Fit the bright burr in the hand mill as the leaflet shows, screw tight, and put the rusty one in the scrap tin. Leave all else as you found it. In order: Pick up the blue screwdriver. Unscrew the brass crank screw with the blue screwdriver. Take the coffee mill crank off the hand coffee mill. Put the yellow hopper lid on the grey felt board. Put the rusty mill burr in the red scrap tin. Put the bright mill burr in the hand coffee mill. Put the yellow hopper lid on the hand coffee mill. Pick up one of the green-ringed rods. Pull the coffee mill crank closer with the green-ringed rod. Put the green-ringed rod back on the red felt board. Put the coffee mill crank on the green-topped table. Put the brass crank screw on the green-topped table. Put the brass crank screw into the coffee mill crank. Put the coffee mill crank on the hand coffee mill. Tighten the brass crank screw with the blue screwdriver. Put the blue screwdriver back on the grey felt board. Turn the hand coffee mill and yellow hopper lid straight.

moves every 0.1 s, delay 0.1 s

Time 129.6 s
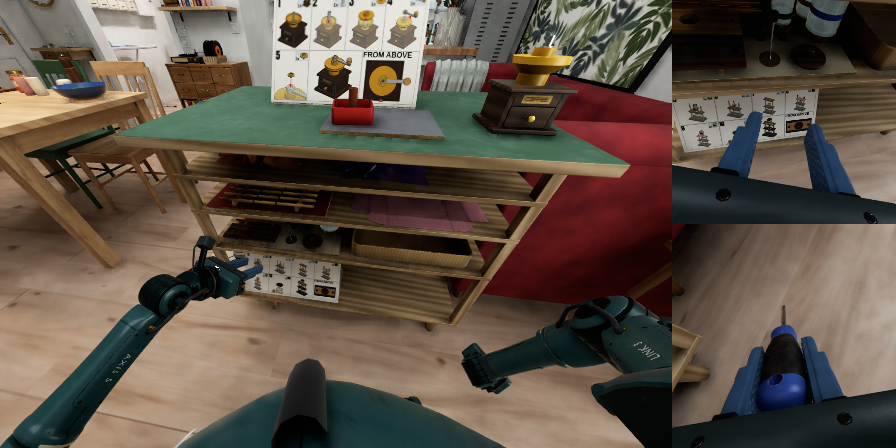C540 R619694308560574530544500410032e603581282 L449613347538548579589504454040e397601239 E494540

L541454517513502490500e499490529
L536460511512503491500e499490525
L530468506509503493500e499491520
L523476502507503495500e499492515
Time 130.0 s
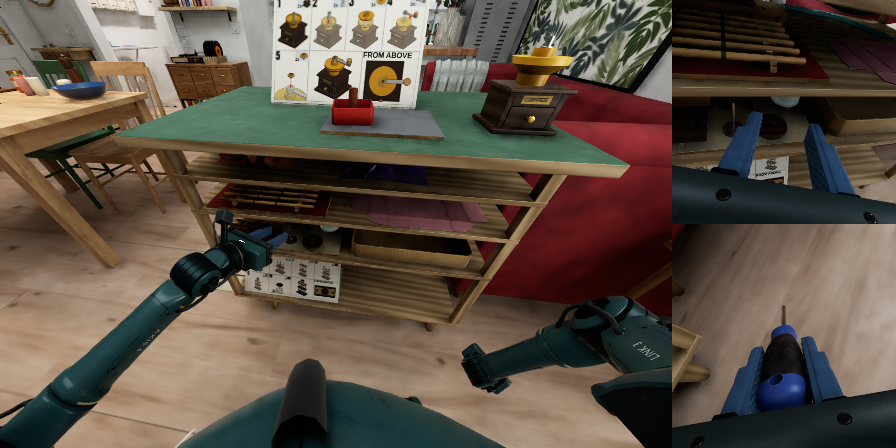C540 R619694308560574530544500410032e603581282 L465595354545528585588501453040e397597250 E494540

L516484501505503496500e499494510
L508492500
L503497500
hold
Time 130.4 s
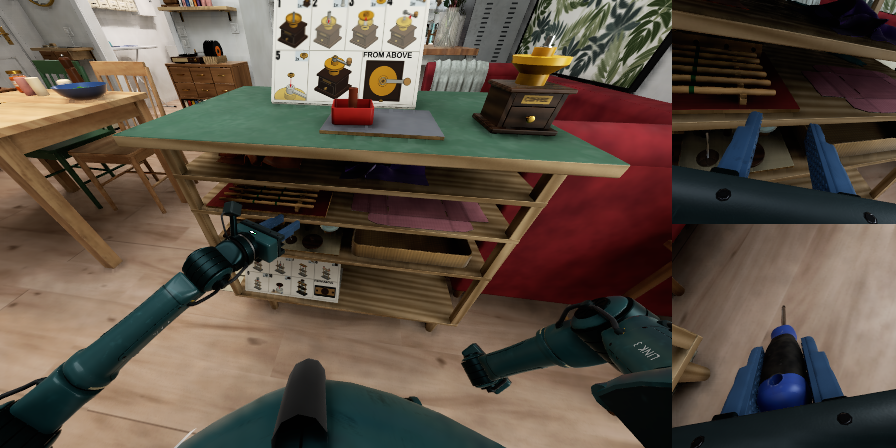C540 R619694308560574530544500410032e603581282 L471589355548521585587500451040e397595253 E494540

hold
L502501503500500500460
L506503507e510505505
L512504513e519510508
